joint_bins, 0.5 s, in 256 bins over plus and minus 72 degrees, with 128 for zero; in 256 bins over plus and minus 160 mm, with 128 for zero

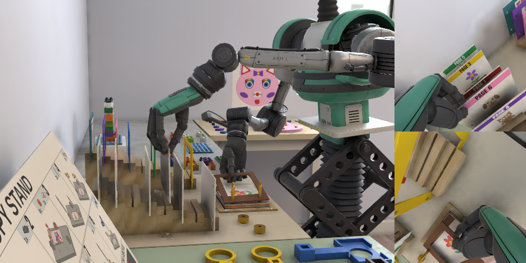R joints 16 22 -49 118 32 -67 145, 358 108 50, 13 96 -25, 20 -27 -94, 0, tips 16 40 125, 21 56 126, 4 51 125, -13 47 121, -28 49 109. L joints 70 77 -63 99 74 -51 18, 566 381 189, 7 -3 -100, -99 11 -7, 0, tips 16 -40 124, 21 -54 126, 4 -52 125, -12 -51 121, -27 -50 110. Torso joints 246. Base. Camera 664 1334 391, -17 -97 -17, -99 17 1

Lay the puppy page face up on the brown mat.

134 120 129 124 129 103 142 28 128 124 128 128 131 128 128 134 128 128 136 128 128 136 128 151 122 134 125 138 93 125 0 128 128 128 127 129 127 128 128 128 128 128 128 128 128 128 128 128 128 128
